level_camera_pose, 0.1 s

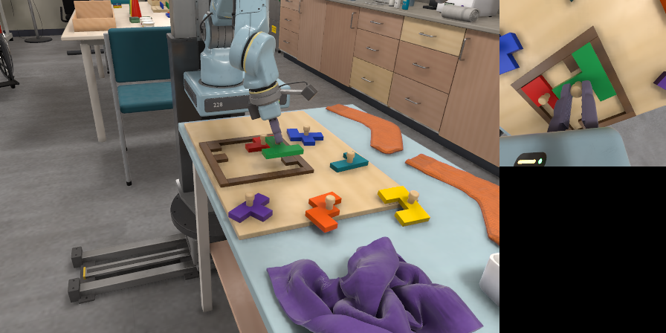R 68 349 791, 31 95 0, -1 0 -100, 15. Camera 437, 1 47 88, 100 -1 0
R517587448531595500499500400015

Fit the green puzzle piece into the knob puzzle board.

R517589448531595500499500400000
